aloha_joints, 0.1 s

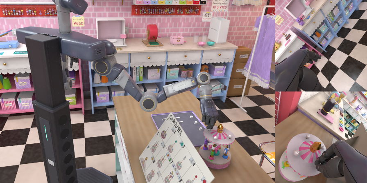R joints 69 56 -12 58 -27 -102 70, 230 -747 181, 0 -2 -100, -76 -65 1, 0, tips 15 43 124, 24 50 126, 5 48 124, -10 42 59, -22 41 54. L joints 21 27 11 122 1 -112 -9, 410 371 218, 0 -1 -100, -92 -39 1, 96, tips 15 12 123, 21 -106 124, 4 -106 125, -13 -107 122, -28 -104 102. Torso joints 617. Base. Camera -817 -964 858, 76 47 -44, 54 -84 3
[0.364, 0.469, 0.193, 2.134, 0.013, -1.960, -0.152, 1.00, 0.015, 0.012, 0.123, 0.021, -0.106, 0.124, 0.004, -0.106, 0.125, -0.013, -0.107, 0.122, -0.028, -0.104, 0.102, 1.212, 0.975, -0.218, 1.007, -0.467, -1.783, 1.221, 0.00, 0.015, 0.043, 0.124, 0.024, 0.050, 0.126, 0.005, 0.048, 0.124, -0.010, 0.042, 0.059, -0.022, 0.041, 0.054, 0.617, 0.000, 0.000, 0.000]

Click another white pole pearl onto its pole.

[0.359, 0.473, 0.189, 2.135, 0.007, -1.965, -0.147, 1.00, 0.015, 0.012, 0.123, 0.021, -0.106, 0.124, 0.004, -0.106, 0.125, -0.013, -0.107, 0.122, -0.028, -0.104, 0.102, 1.211, 0.962, -0.215, 0.980, -0.463, -1.761, 1.234, 0.00, 0.017, 0.058, 0.118, 0.021, 0.041, 0.122, 0.005, 0.042, 0.122, -0.010, 0.043, 0.057, -0.022, 0.041, 0.052, 0.616, 0.000, 0.000, 0.000]
